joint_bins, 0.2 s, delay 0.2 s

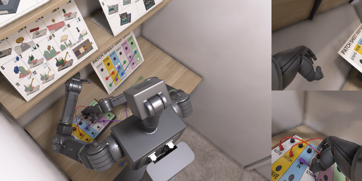R joints 50 13 -88 99 22 -56 80, 411 153 929, -15 36 -92, 92 39 0, 18, tips 14 18 90, 14 60 91, 6 37 62, -9 34 56, -18 33 50. L joints 41 26 -40 101 19 -53 39, 640 70 1107, 44 -29 -85, -85 16 -50, 12, tips 14 -22 90, 14 -57 91, 5 -36 62, -9 -34 55, -18 -32 50. Torso joints 841. Base. Camera -154 258 2187, 39 -32 -86, -56 -83 6

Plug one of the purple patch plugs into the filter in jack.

125 129 124 125 121 132 134 40 129 131 128 128 128 128 128 128 128 128 128 128 128 128 128 128 128 128 128 128 128 128 38 128 128 128 128 128 128 128 128 128 128 128 128 128 128 128 128 128 128 128
